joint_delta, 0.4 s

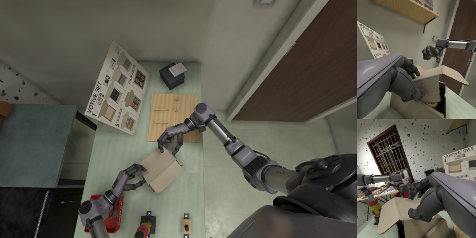R joints 0 9 88 88 -87 -35, 346 -84 173, -47 74 -48, 70 65 30, 39, tips 15 20 124, 23 74 125, 5 74 125, -11 40 66, -27 38 59. L joints -4 8 78 92 -77 -53, 336 70 109, -29 -82 -50, -75 52 -41, 36, tips 15 -21 124, 23 -72 125, 5 -73 125, -11 -41 64, -27 -38 58. Torso joints 643. Base. Camera 205 -34 930, 29 -22 -93, -60 -80 0

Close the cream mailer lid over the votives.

R402381638348511613501t500499500i500500500m500500500r500500500l500500500 L499499500499500500499t500500500i500500500m500501500r500500501l500500500 B500500500
